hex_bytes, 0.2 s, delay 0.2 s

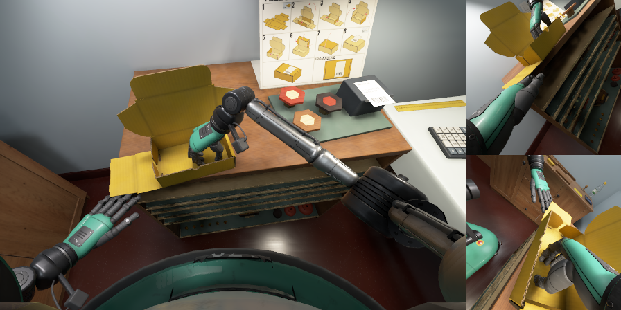R -70 509 305, 8 100 2, -98 8 -18, 29, tips 15 25 125, 21 69 125, 5 69 125, -12 69 121, -28 71 109. L -308 585 124, 12 96 26, -39 29 -88, 30, tips 56 -103 74, 26 -144 96, 4 -153 102, -17 -144 98, -40 -123 85. Base. Head 0 54. Camera 1358, 0 84 54, 100 0 0

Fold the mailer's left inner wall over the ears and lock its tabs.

800800800800800800A4180080080080080080080080080080080080080080080080178F7487FD810837AFC8008008008008008008008008008047F87EC800800800800800800800800
